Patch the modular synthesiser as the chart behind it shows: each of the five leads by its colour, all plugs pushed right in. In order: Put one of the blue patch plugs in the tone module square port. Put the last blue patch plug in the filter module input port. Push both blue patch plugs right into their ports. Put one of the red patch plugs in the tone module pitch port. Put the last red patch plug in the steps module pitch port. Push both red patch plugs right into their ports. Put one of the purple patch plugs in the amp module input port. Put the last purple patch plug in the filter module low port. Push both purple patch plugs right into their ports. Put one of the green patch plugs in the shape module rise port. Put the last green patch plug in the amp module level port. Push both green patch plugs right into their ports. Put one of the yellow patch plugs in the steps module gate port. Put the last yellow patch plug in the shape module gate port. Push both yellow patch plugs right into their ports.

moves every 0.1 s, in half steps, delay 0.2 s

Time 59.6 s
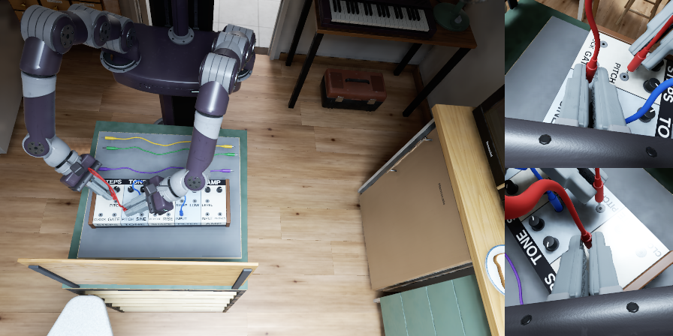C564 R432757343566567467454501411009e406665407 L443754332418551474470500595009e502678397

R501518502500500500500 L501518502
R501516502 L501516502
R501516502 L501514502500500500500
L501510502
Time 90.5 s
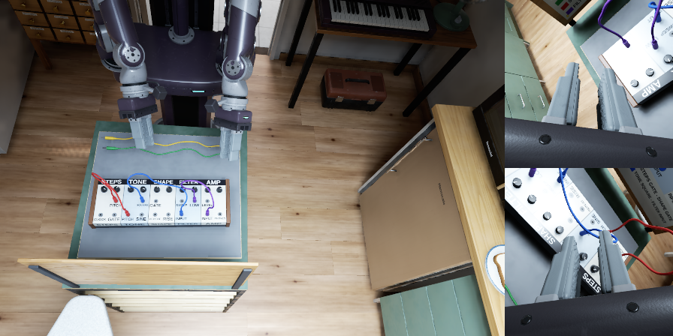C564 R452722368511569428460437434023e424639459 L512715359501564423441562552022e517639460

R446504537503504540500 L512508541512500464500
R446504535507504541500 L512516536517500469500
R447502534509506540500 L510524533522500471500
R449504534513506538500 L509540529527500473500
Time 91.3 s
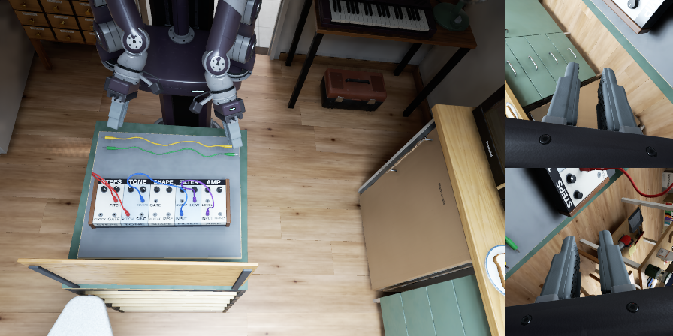C564 R431724383468572438492433426023e421639465 L517727373531576443471564571022e515639456

R471534519530506528500e531506456 L503582512533500485500
R475540518533506525500e534510448 L503578507530500489500
R479546516534508522500e537512440 L501570506525502491500
R481552515534508522500 L501550506517502495500
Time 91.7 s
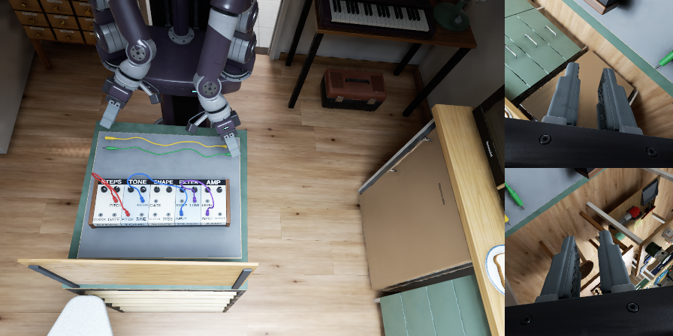C564 R425730387451575456500450414023e427640456 L517744375540584463477548584022e509644439

R482556514533506520500 L502530504512500497500
R484564514533504520500 L502514504
R488570512533504520500 L499504503502500499500
R489576509532504518500 L499498503
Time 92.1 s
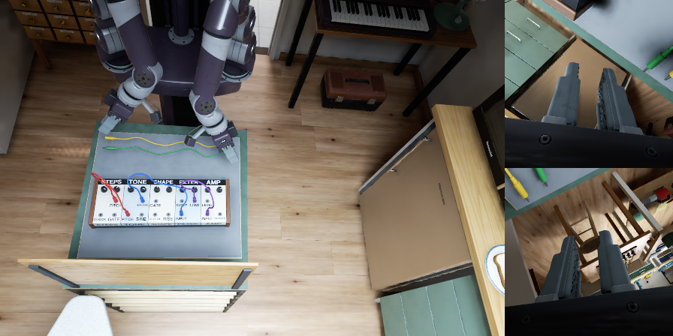C564 R421740389439576475501470405023e434643444 L518752375542586471479541589022e506647432

R492580508531504517500
R494576507525502513500
R496564506517502510500
R497544503509500505500
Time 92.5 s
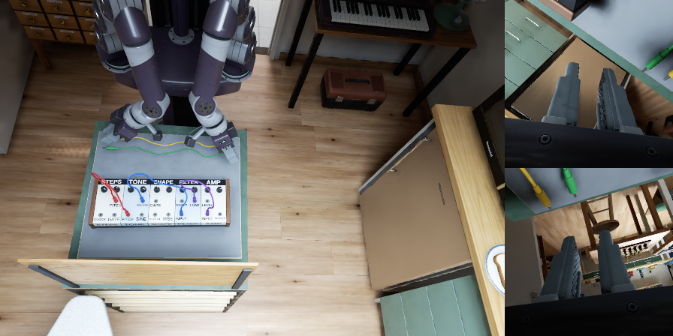C564 R419757391429570495501493400023e444653425 L518752375543586471479541589022e506647431

R499526503504500500500
R499510503
hold
hold
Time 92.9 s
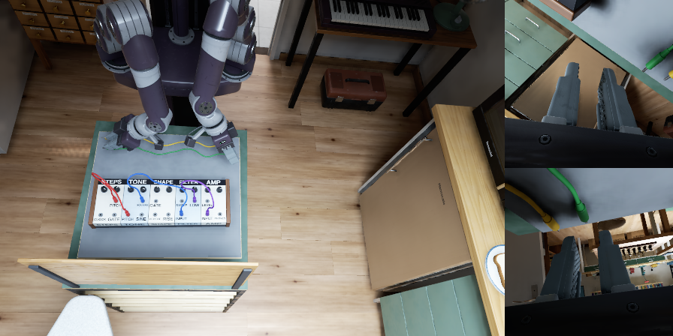C564 R419765391427568500500500400023e449662415 L518752375542586471479541589022e506647431

R501498502
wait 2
R499504503
R497512503
R497520503
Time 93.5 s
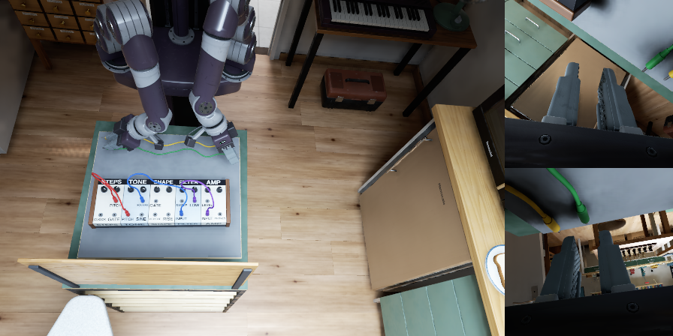C564 R419765391427568500500500400023e449662415 L518752375542586471479541589022e506647431

R497524503
R497524503
R499522503
R501516502
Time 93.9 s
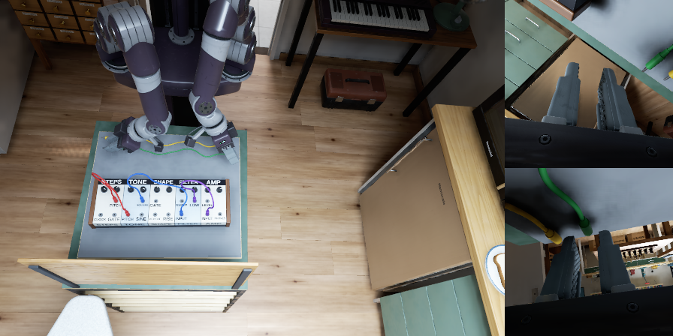C564 R418770392427568500500500400023e450666412 L518752375542586471479541589022e506647431

R501510502
hold
R499504503
hold
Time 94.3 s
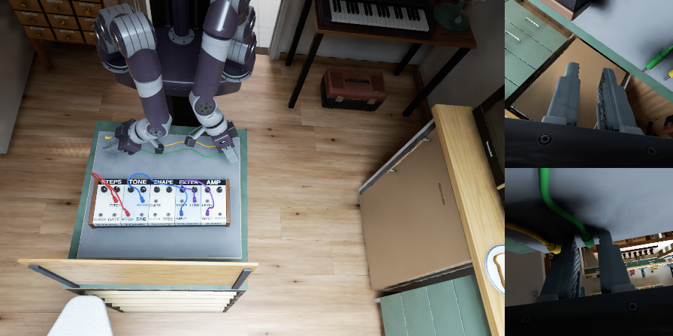C564 R418772392427568500501500400023e451667411 L518752375542586471479541589022e506647431

hold
R499502503
R501500502
R501500502
hold
R499500503500500500478
hold
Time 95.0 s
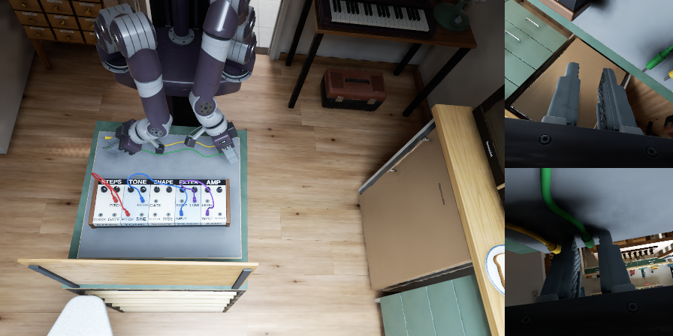C564 R419772392427568500501500400023e451667411 L518752375542586471479541589022e506648431

hold
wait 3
R501498502
R501492502
R500484500497500499500
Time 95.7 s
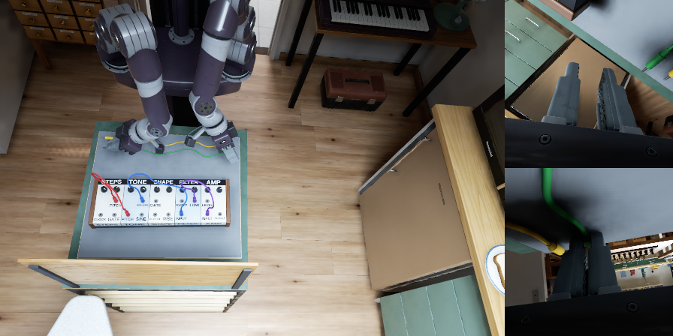C564 R419772392427568500500500400008e452667411 L518752375542586471479541589022e506647431

R501478497493500494500 L501500506503502497500
R504474494491502489500 L500502511506502493500
R507478490486502482500 L499506518512504488500
R509484485481504478500 L497510523517506484500
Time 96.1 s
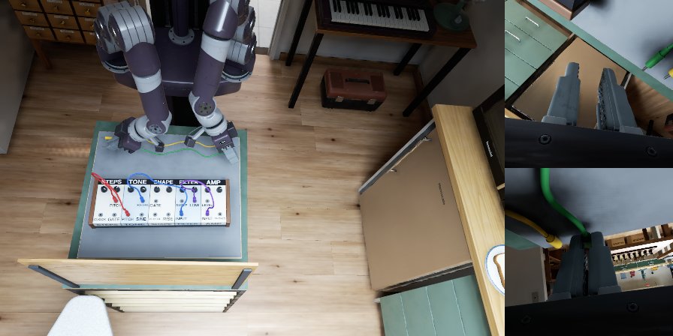C564 R419769391430571497500496400008e449663414 L518753376544585472481539590022e505648431

R512490482480506474500 L498514529522508479500
R513492481479506472500 L499514533525508478500
R513492481478506470500 L500516535528508474500
R512492482480508470500 L499516533528506474500
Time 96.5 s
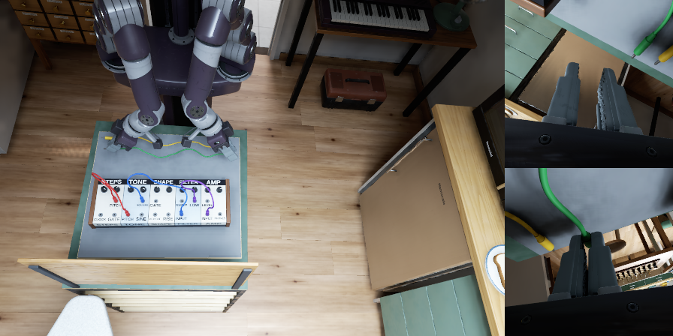C564 R421767388441580490496485401008e445658419 L517755381553583480489530595022e502650428

R513492479480508470500 L499516533529506476500
R514492478481510467500 L499518531527506477500
R516492477481510467500 L501520526524504480500
R514492478481510467500 L500522520518504486500
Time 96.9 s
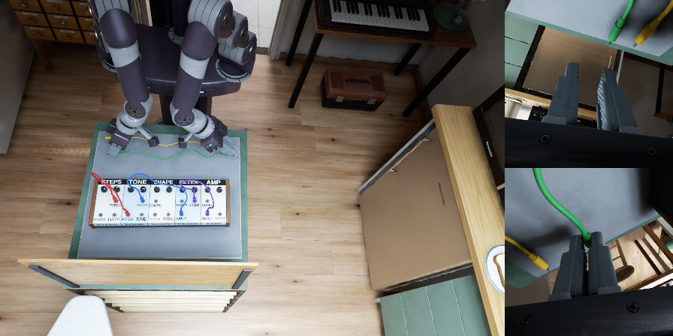C564 R424766383458589480485472405008e438653424 L517759387566575493497511599022e495655422

R513492481484510468500 L501520513509502491500
R512492484487510471500 L501516506505500496500
R510494487491508480500 L500508504
R508496492492506488500
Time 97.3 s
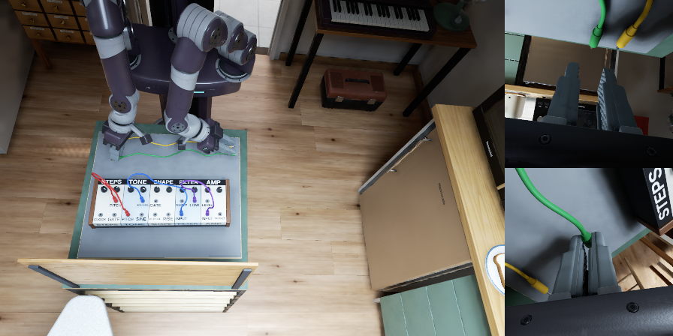C564 R427764379478593471471466411008e432650427 L517764390573568500500500600022e489662416

R505496496
R503498501499500498500
hold
hold
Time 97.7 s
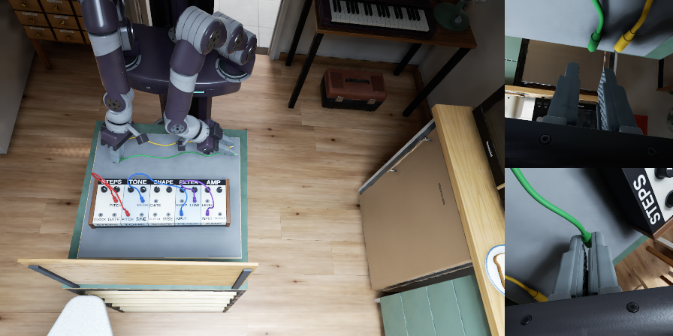C564 R428764377484593468465464413008e430649428 L517765391573568500500500600022e489663415

hold
hold
L503500501
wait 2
L501498502
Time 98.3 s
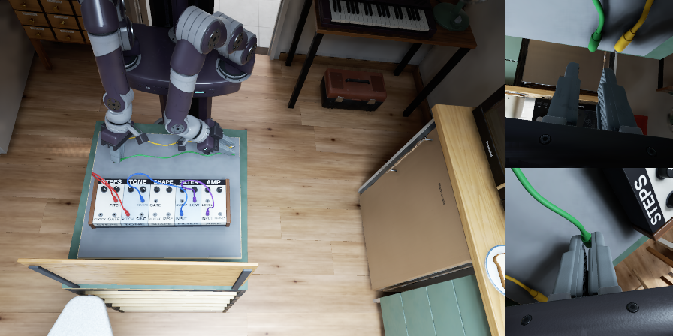C564 R428764377485594468465465413008e430649428 L517765391573568500500500600022e489663415

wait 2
L501506502
L498512501
L498520501
L496526500
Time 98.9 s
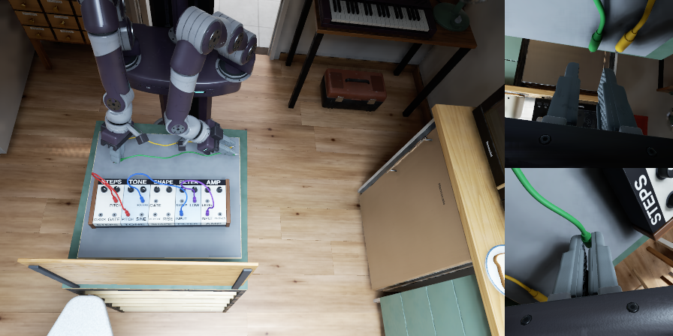C564 R428764377485594468465465413008e430649428 L518766391573568500500500600022e488664414

L498526501
L501522502
L501516502
L501510502
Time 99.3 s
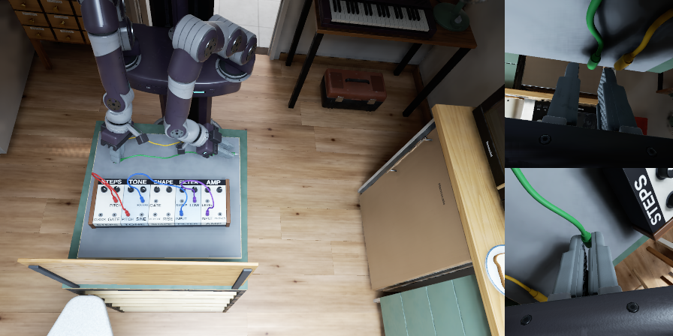C564 R428764377485594468465465413008e430649428 L517770390573568501499500600022e487667412

L501504502
hold
hold
L503500503
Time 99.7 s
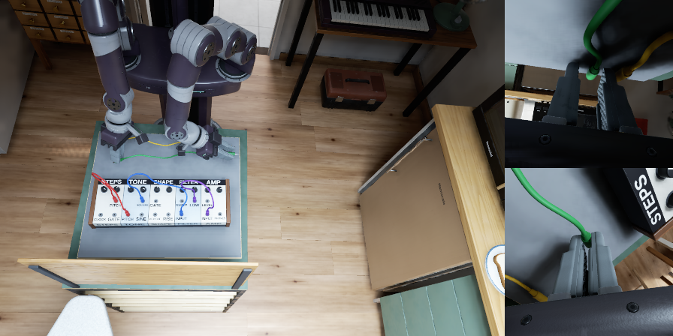C564 R428764377485594468465465413008e430649428 L517773390573568500500500600022e486669411

hold
L503498503
L503498503500502500478
hold
hold
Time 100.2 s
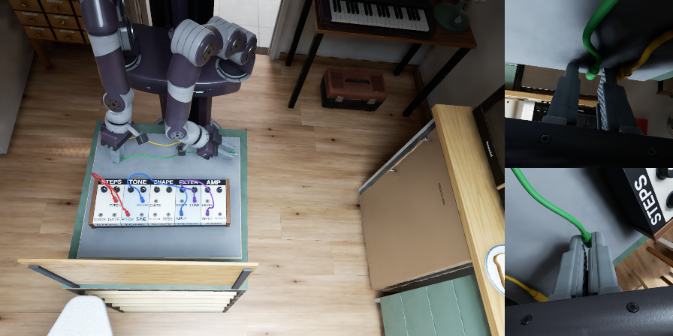C564 R428764377485594468465465413008e430649428 L517773390573568500500500600020e486669411

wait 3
L501498502
L501492502
R500496500 L500480500499500503500
R501490502497500499500 L500460500495500504500
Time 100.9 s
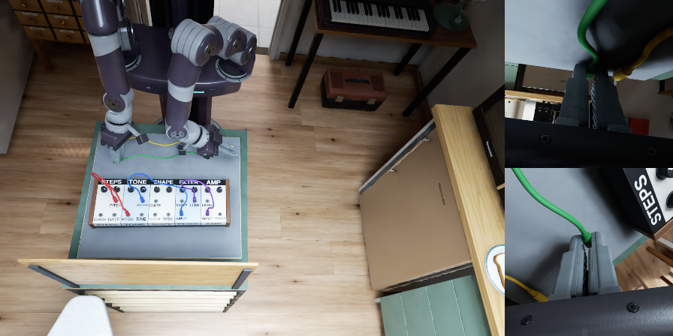C564 R428764377485594468465465413008e430649428 L517772390573568500501500600009e486668411

R501480502493500499500 L501442502490498507500
R501462502488500497500 L500426500483498510500
R503444501485500496500 L500414500477500512500
R504432500482502495500 L499410498474500516500
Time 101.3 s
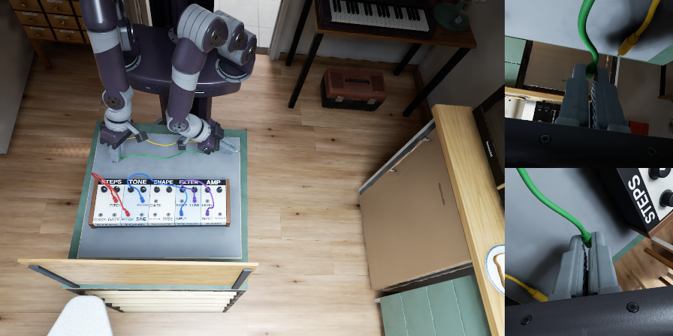C564 R428762376485593465465462414008e430648430 L517763390571571496500505600009e489662416

R505426498480502494500 L498412496471500517500
R506424495477500493500 L497420493469500518500
R508424492476500491500 L496424491467500519500
R509424491475500489500 L496430491468500521500
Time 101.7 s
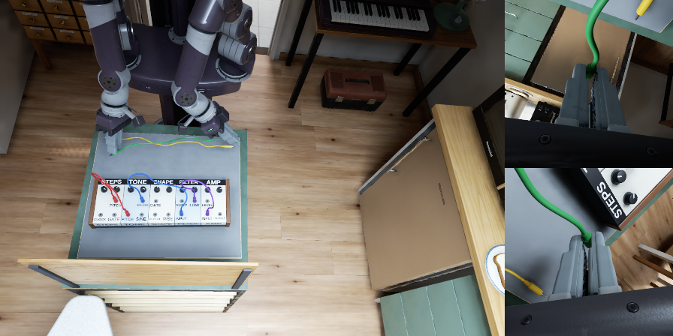C564 R429748376489588453462453420008e427643443 L517745389561577481499525597009e500647434

R511424491475500489500 L497434488468500521500
R516426486475500487500 L497438488468500521500
R520430480476500486500 L495442485466502522500
R524438476481498482500 L495448483466502522500
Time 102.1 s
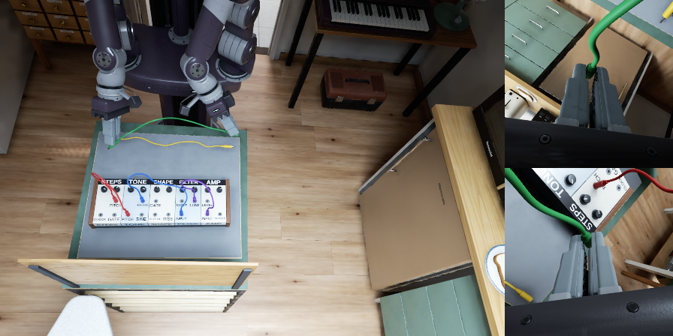C564 R431732374495578438458442430008e423640458 L516730387549579463494546589009e511641453

R530448469484496479500 L493454479469502523500
R536464462488496477500 L490462474469502525500
R540478458494496476500 L488472468472502526500
R544490456498496475500 L486482464475502528500
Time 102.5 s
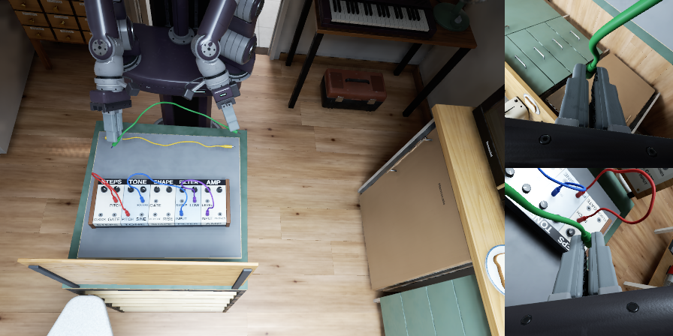C564 R437721368506570428451439437008e422640465 L515719383536575444485564576009e518640467

R545496454501494473500 L487490460477502532500
R547498453503494472500 L486494458480502533500
R547498453504492474500 L484498459482502534500
R545496454506492473500 L484500459487502534500
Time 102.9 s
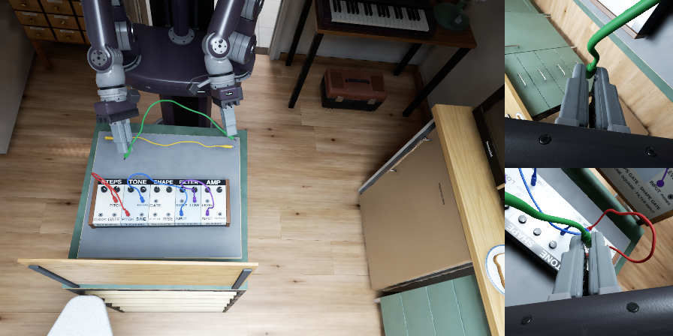C564 R446719359520566428443448436008e424640457 L512716376520570431472571564009e520640471

R544496456506492475500 L484500459491504535500
R546498455508492474500 L483498457494504536500
R546498455509492476500 L484496455494504536500
R544502456510492478500 L485498456498506536500
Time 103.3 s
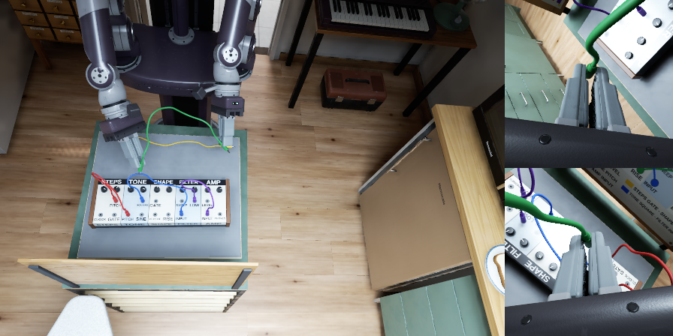C564 R455719349536564432438462431008e425642446 L509716367501567425456567559009e518640468

R543508459513492479500 L484498459503508536500
R537522466514492483500 L485498461507508536500
R529534472517492488500 L485500461509508535500
R522550479516494493500 L485502461510510533500
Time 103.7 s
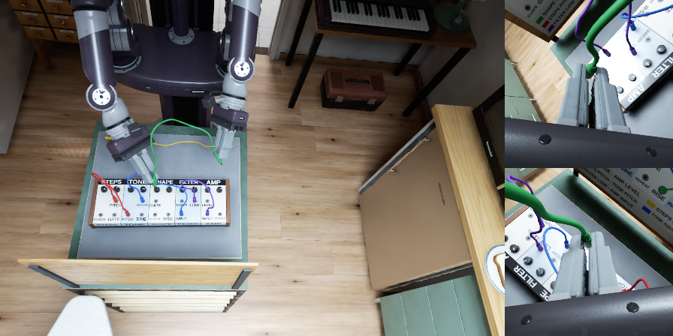C564 R464720339549563440437478425008e427645434 L505716358481565427443554562009e517640459

R514562487515496495500 L485508461512512532500
R510568493516498497500 L488524468517510528500
R507570497517500499500 L489542474520508524500
R504572498515500500500 L492562482524508520500
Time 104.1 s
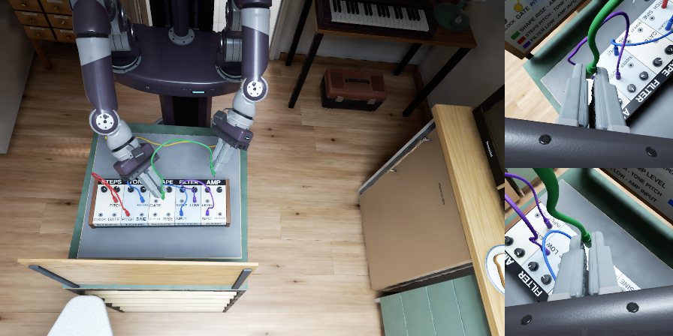C564 R469732335555567450439490421008e429652422 L503718349461565435438533571009e519642446

R502570499512500501500 L492578488524506515500
R500560500509500500500 L495586494525504511500
R499546503507500501500 L497586497521502508500
R499530503 L498576501518500505500
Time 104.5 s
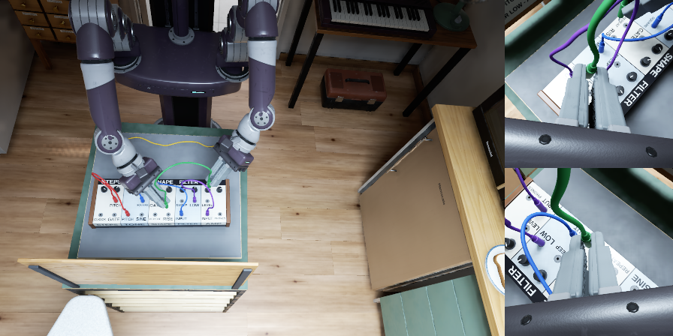C564 R470747334555572457440499420008e430658412 L501732345449569449439512578009e522647430

R499516503 L499564503512500503500
R499506503 L499542503
L499524503502500499500
hold
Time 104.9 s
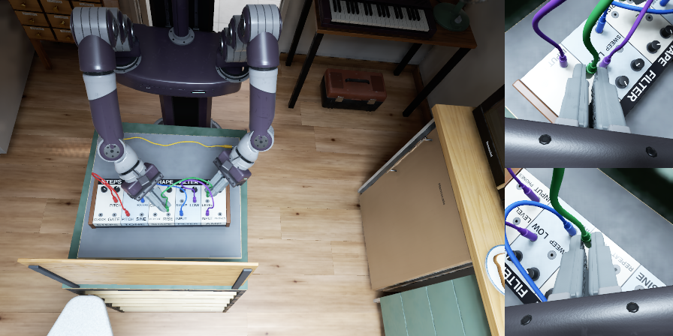C564 R470753334554573459440500420008e431662408 L501748345445573458439500579009e525655417

hold
hold
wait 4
R499502503499500498500 L499504503
R499510503 L497510503
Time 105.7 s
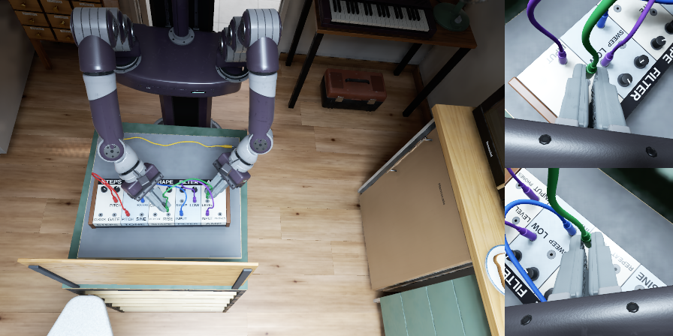C564 R470753334554573459440500420008e431662408 L501750345446573458439500579009e525657415

R499516503497500497500 L498516505
R501520502 L500520504501500497500
R499520503 L500520504
R499518503 L499518503
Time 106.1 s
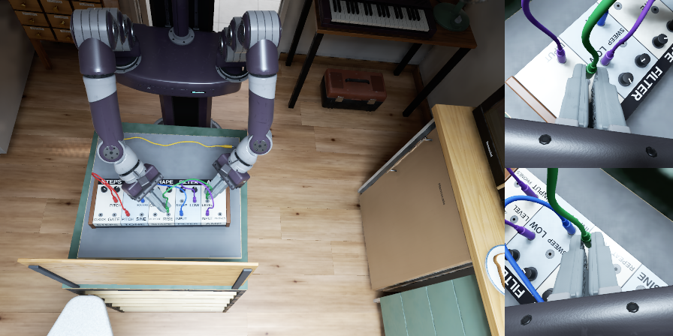C564 R470756335555572458440500420008e431664407 L500752345446573459439500579009e525658414

R498518501 L501518502
R501518502 L501518502
R501516502 L499514503
R501516502500500500500 L499512503
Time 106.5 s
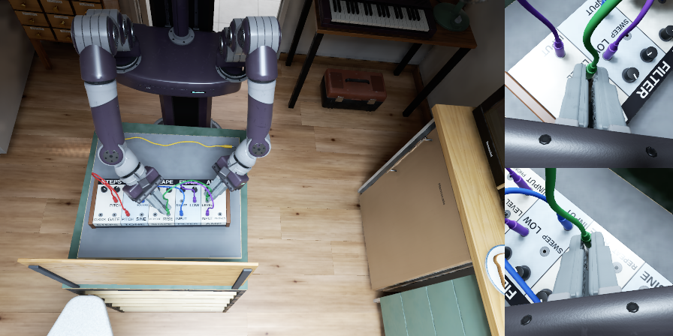C564 R470759335555572458440500420008e431666405 L500756345447574459439500579009e525660412

R501512502
hold
hold
R499506503
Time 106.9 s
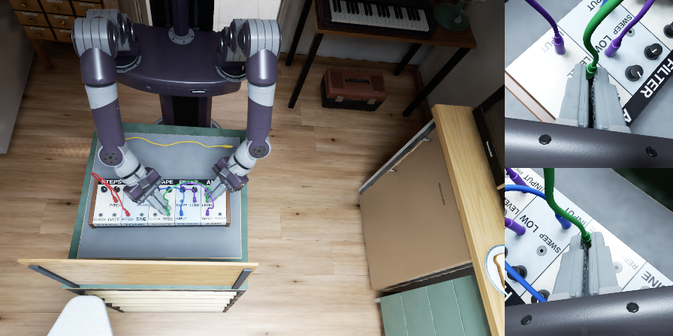C564 R470760335556571457439499421008e431667404 L501758345447573458439501579009e525661410

R499500503503500501510 L496500502502500499510
R499500503503500501507 L496500502502500499506
R501494502501500502500 L496496502502500499500
R503486503506500508500 L497484503507500490500
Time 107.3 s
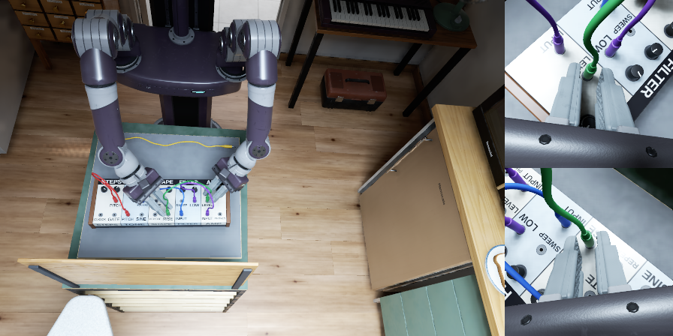C564 R470761335555572458439500421016e431667404 L500758345447574459439500579019e525661410

R505478502513500514500 L496474502514500483500
R504476500514500518500 L495472498518500477500
R500482500513500520500 L497478497516500477500
R498490501510500513500 L499488498511500484500
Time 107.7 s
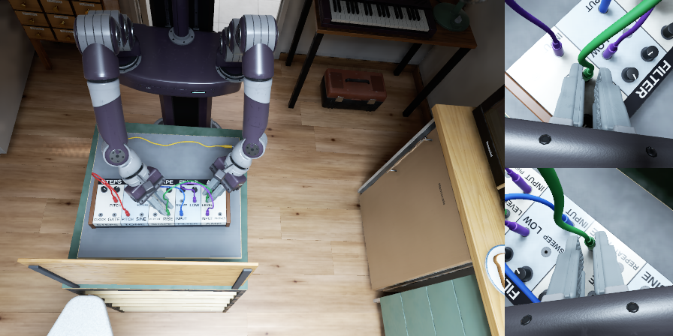C564 R470758334550578462439500421015e432665406 L500755345453581464439499579015e523659412

hold
hold
L499498503
R499498503500500500485 L499498503500500500485
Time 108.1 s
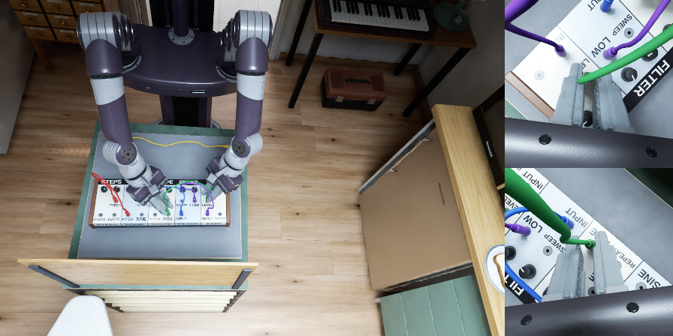C564 R470756334544583466439500421015e434664407 L500753345461587470439500579015e520657414

hold
hold
hold
L499504503
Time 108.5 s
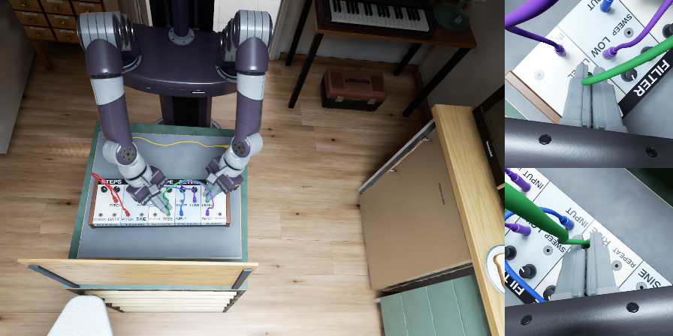C564 R470756334544583467439501420006e434664407 L500753345461587470439500579005e520657414

L499514503
L499524503
L499526503
L499522503
hold
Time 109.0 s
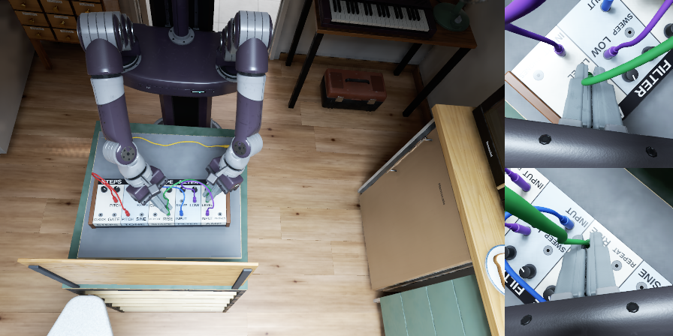C564 R470756334544583466439500421006e434664406 L500755345460586469439500579005e520658413

R500506500500500500500
R500516500
R500524500 L499518503
R500530500 L499510503504500498500
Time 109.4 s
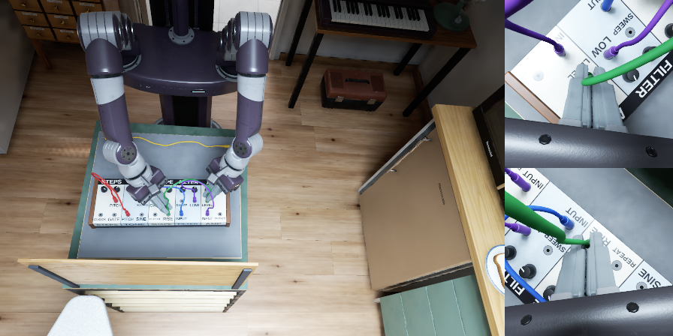C564 R470756334545583466439500421006e434664406 L500755345460586468439501579005e520658413

R500530500 L499506503
R499526503
hold
hold
